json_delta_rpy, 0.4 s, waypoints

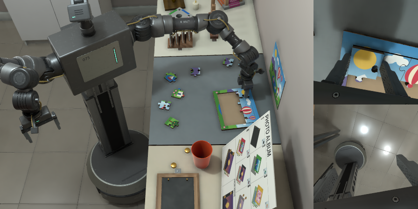R 413 -366 1358, 0 0 -100, 0 -100 0, 110. L 407 687 930, 0 0 -100, 91 -42 0, 56. Base. Camera 1416 -296 2557, -57 25 -78, 49 87 -8

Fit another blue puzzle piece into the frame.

{"right": {"position": {"x": -0.9, "y": -0.9, "z": 0.2}}, "left": {"position": {"x": -0.2, "y": -1.2, "z": -3.8}, "rotation": {"roll": -0.1, "pitch": 0.1, "yaw": -0.1}, "grip": 0.45}, "base": {"forward": -0.1, "left": 0.0, "turn_left": -0.1}}
